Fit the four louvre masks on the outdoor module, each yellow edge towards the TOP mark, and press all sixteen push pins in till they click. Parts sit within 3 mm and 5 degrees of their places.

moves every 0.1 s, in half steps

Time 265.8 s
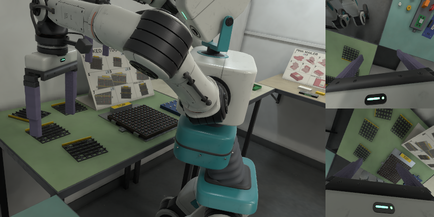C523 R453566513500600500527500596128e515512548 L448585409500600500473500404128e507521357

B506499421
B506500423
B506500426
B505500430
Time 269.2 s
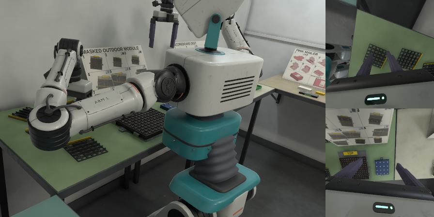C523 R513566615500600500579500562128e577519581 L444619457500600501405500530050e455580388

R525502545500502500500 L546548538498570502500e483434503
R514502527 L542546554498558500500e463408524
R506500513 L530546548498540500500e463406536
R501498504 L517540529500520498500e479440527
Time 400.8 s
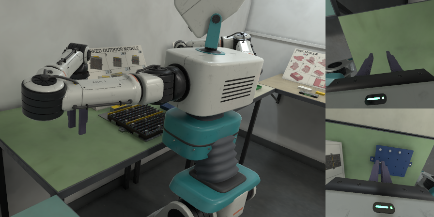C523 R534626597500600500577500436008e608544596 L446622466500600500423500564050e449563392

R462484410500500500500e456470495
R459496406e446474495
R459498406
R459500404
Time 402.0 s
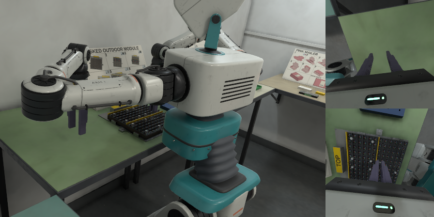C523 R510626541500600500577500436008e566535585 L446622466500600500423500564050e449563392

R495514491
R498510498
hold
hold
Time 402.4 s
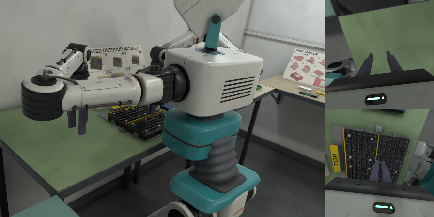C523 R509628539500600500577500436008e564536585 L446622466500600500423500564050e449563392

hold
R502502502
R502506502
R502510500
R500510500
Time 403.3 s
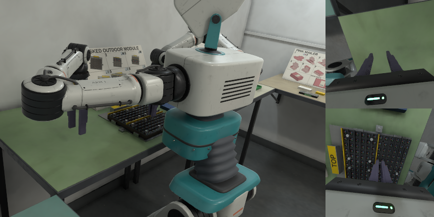C523 R510631540500600500577500436008e564537585 L446622466500600500423500564050e449563392

hold
R500508498
R500514498
R500516498
R502516500
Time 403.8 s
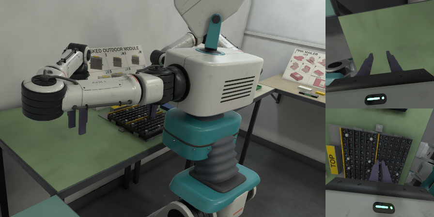C523 R510633539500600500577501436008e563538585 L446622466500600500423500564050e449563392

R502518500
R502520500
hold
hold
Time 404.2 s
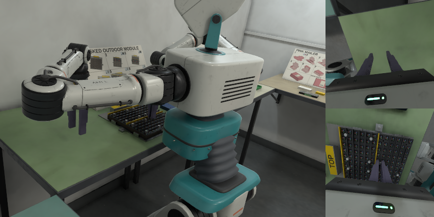C523 R509634539499600500577501436008e563539585 L446622466500600500423500564050e449563392

R502506500
R502500500500500498510
R502498500500500498504
R502498500500500500500
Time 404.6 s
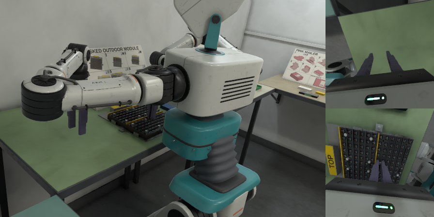C523 R510634539500600500577500436008e563539585 L446622466500600500423500564050e449563391

hold
hold
hold
hold
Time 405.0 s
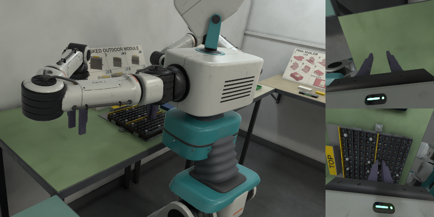C523 R510634540500600500577500436012e563539585 L446622466500600500423500564050e449563392

hold
R509482510e514484502
R520466524500500500506
R540470549
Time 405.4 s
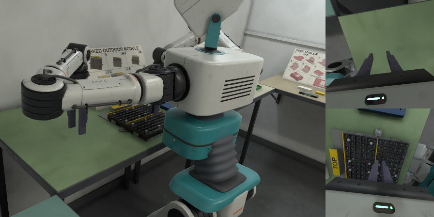C523 R513629543500600500577500436013e567536586 L446622466500600500423500564050e449562392

R557484570
R566492580
R570498581e605508526
R568500580e605510518
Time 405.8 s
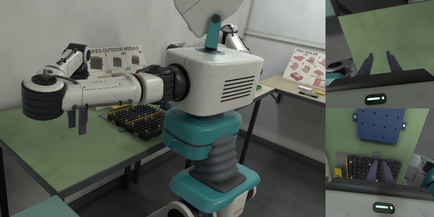C523 R528628561499600500577501436018e589537593 L446622466500600500423500564050e449563391

R568500580e600512509
R569500583
R567500582
R567500582
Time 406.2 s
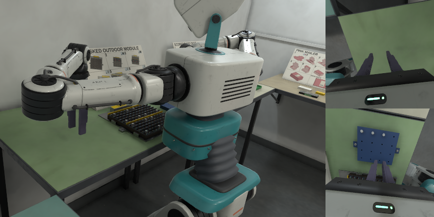C523 R543628579499600499577500436018e612542594 L446622466500600500423500564050e449563391

R568502580
R564512578
R557520569e553524485
R537528545
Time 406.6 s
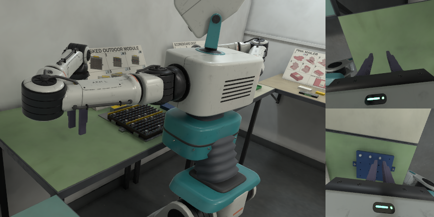C523 R556631595499600499577500436018e629549591 L446622466500600500423500564050e449563391

R517530521
R505526507e497516504
R500516502e499516504
hold
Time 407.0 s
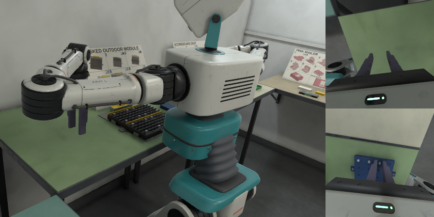C523 R557635596500600500577500436018e630552591 L446622466500600500423500564050e449563391

R500502500
hold
hold
R500500500500500500482
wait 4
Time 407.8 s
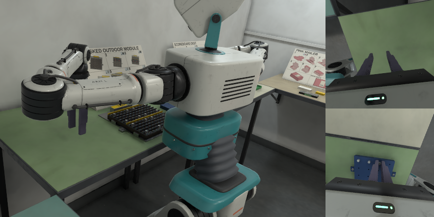C523 R557635596500600500577500436008e630552591 L446622466500600500423500564050e449563391

hold
R500488500
R500466500
R486452486
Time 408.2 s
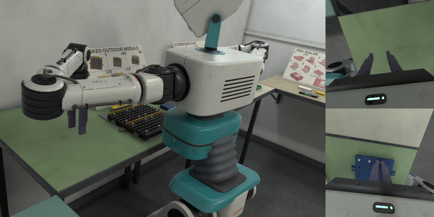C523 R557632597500600500577500436008e631552591 L446622466500600500423500564050e449563391

R466452460
R449464441
R441482429e433466515
R438496425e423468513
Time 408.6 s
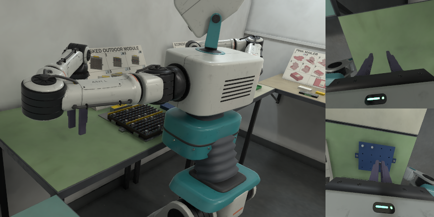C523 R547624585500600501577500436008e620545594 L446622466500600500423500564050e449563391

R436500424e417472510
R436500422
R436500424
R437502427
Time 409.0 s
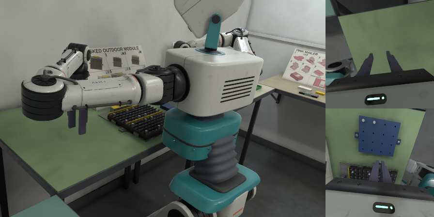C523 R533624568501600501577500436008e600540595 L446622466500600500423500564050e449563392

R443504431
R454510446
R471514467e455496492
R485516483
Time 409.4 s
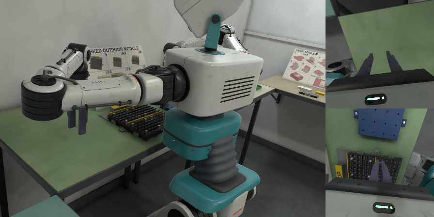C523 R523626556500600500577500436008e585538593 L446622466500600500423500564050e449563392

R495514495
R500508500
hold
hold
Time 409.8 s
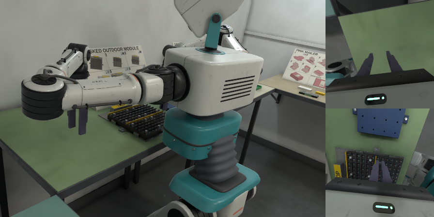C523 R522628555500600500577500436008e583539593 L446622466500600500423500564050e449563392

R502504500
R502510502
R502510502
R500510500
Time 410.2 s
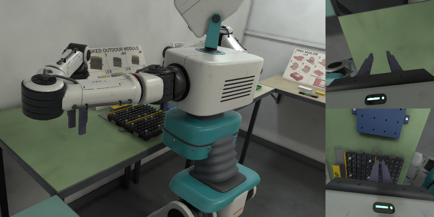C523 R522630555500600500577500436008e583540593 L446622466500600500423500564050e449563391

R500510498
R500510500
hold
hold
hold
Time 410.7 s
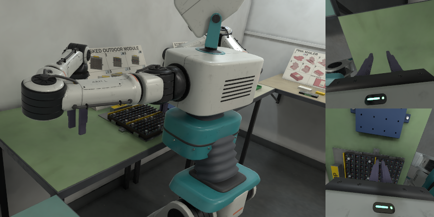C523 R523631555500600500577500436008e583540593 L446622466500600500423500564050e449563391

R500506500
R500512500
R500518500
R500518500
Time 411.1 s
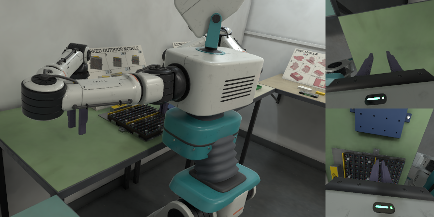C523 R522633555500600500577500436008e582541594 L446622466500600500423500564050e449562392

R500518500
R500518500
hold
hold
R502506500
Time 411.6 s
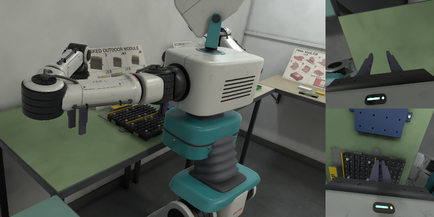C523 R522634555500600500577500436008e582542594 L446622466500600500423500564050e449562391

R502500500500500500510
R502498500500500500504
hold
hold
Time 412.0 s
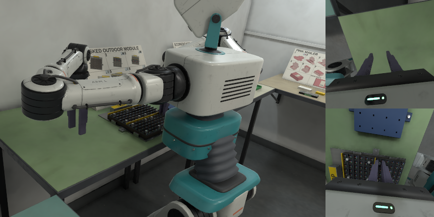C523 R523634555500600500577500436012e582542594 L446622466500600500423500564050e449563391

hold
hold
R505484509
R513468520500500500506
R527470545
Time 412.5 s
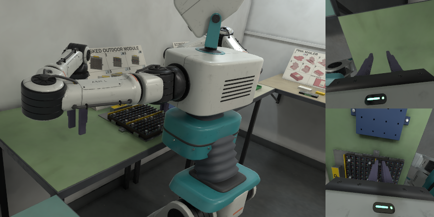C523 R524630557500600500577500436012e586541594 L446622466500600500423500564050e449563391

R539482571e576496507
R547492583
R548496585
R548500587
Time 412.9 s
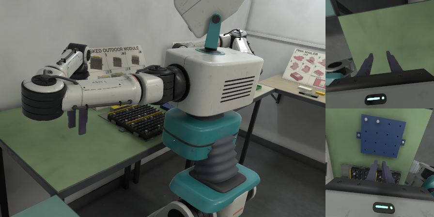C523 R533627574499600500577500436018e604542596 L446622466500600500423500564050e449563391

R546502587
R547502585
R547504583
R544514576e540512493
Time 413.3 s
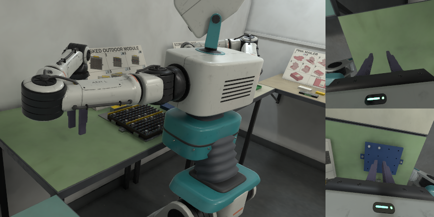C523 R544628593499600499577500436018e618547595 L446622466500600500423500564050e449563391

R536524565
R520528540
R510528516
R501520504
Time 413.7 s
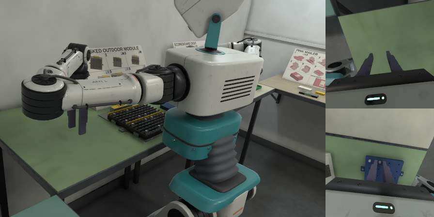C523 R549634603500600500577500436018e622550594 L446622466500600500423500564050e449563391

R500512500
R500506500
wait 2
R500500500500500500482
hold
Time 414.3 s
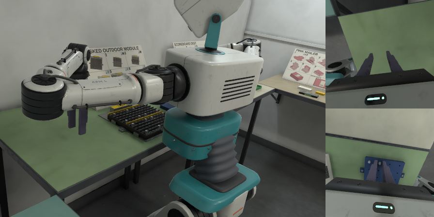C523 R549635603500600500577500436018e622550594 L446622466500600500423500564050e449563391

hold
hold
hold
hold
R500498500
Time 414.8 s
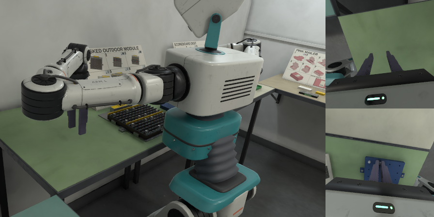C523 R549635603500600500577500436008e622550594 L446622466500600500423500564050e449563392

R500478498
R497456491
R488450463
R479456434
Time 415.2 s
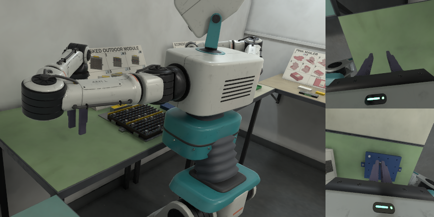C523 R547627597500600500577501436008e622548594 L446622466500600500423500564050e449563392

R472472414e469470501
R470490404e457470503
R468498401e450480506
R468500401e442482506
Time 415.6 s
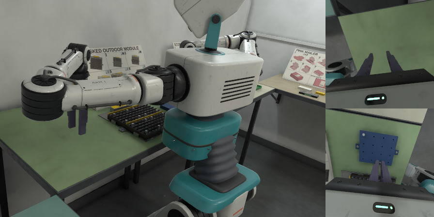C523 R541624576500600501577500436008e614542594 L446622466500600500423500564050e449563392

R468502403e435480503
R468502403e425476498
R468500401e420478495
R468498401e411478487
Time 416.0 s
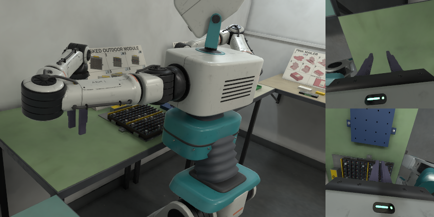C523 R534624555500600501577500436008e597537594 L446622466500600500423500564050e449563392

R470500402
R470502404
R469504408
R472506416
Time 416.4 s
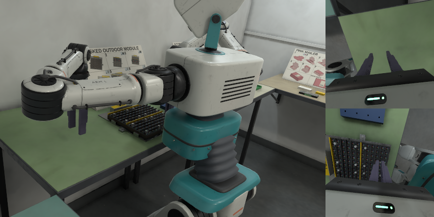C523 R527625534500600501577500436008e575533588 L446622466500600500423500564050e449563392

R480512440
R490516464
R496514485
R498512498
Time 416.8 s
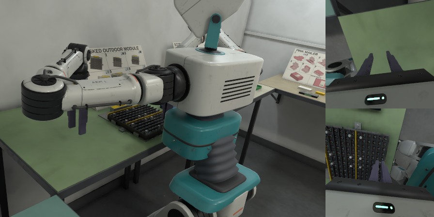C523 R525628527500600500577500436008e565534584 L446622466500600500423500564050e449563392

hold
hold
hold
R500504500
R500506502
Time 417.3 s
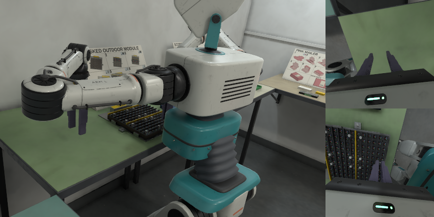C523 R525629527500600500577500436008e565534584 L446622466500600500423500564050e449563392

R500508502
R500510500e495498495
R500510500
R500508500
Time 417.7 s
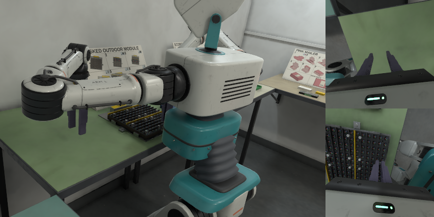C523 R525631527500600500577500436008e564534584 L446622466500600500423500564050e449563392

R500506500
hold
hold
R500508500
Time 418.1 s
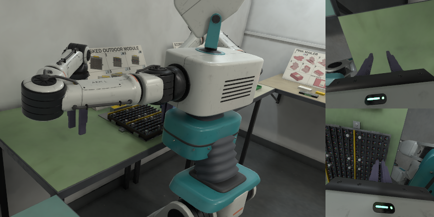C523 R525631527500600500577500436008e564535584 L446622466500600500423500564050e449563392

R500512500
R500516500
R500518500
R500518500
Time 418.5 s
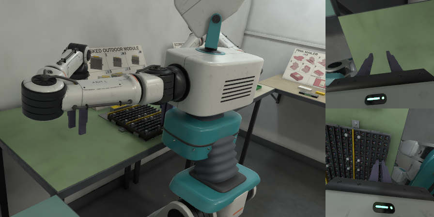C523 R525634527500600500577500436008e563536584 L446622466500600500423500564050e449563392

R502516500
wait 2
R502506500
R502500500500500498510
R502498500500500498504
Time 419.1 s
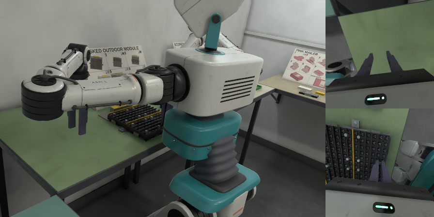C523 R525634527500600500577500436008e563536584 L446622466500600500423500564050e449563391

hold
hold
hold
hold
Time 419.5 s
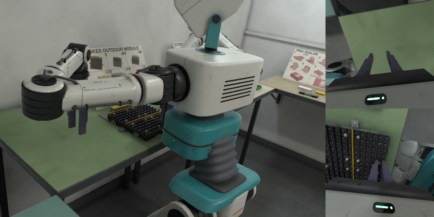C523 R525634527501600500577500436012e563536584 L446622466500600500423500564050e449563392

R498500500
hold
hold
R500500500
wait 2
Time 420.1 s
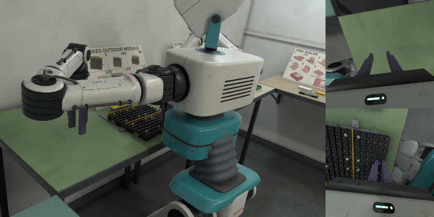C523 R525634527500600500577500436012e563536584 L446622466500600500423500564050e449563392

R502482512
R505466529500500500506
R512470561
R518484586
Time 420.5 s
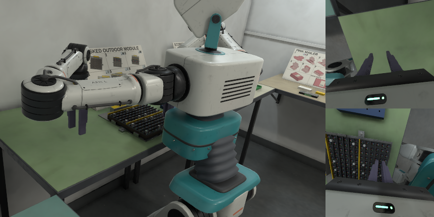C523 R527628537500600500577500436012e572535588 L446622466500600500423500564050e449563391

R521494601
R521498603e589512525
R519500603e584512518
R519500603e577516513
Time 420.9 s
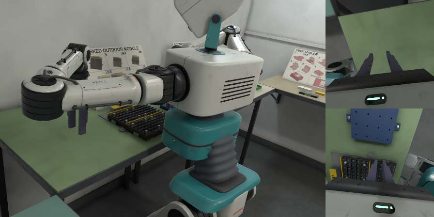C523 R531628559500600499577500436018e592538594 L446622466500600500423500564050e449563391

R521500603e568516507
R521500603
R519500603
R519500603
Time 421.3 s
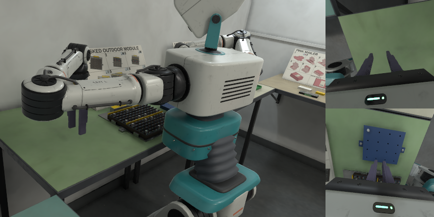C523 R536627582500600499577499436018e607542595 L446622466500600500423500564050e449563391

R521500603
R520502601
R519512594e514510500
R516522584
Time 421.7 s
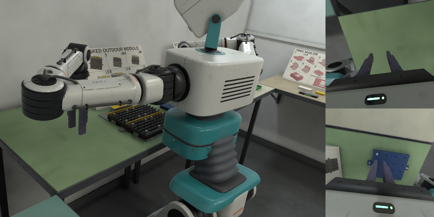C523 R540629604500600499577499436018e613546595 L446621466500600500423500564050e449563391

R511528555
R504530525
R501524508
R500514502
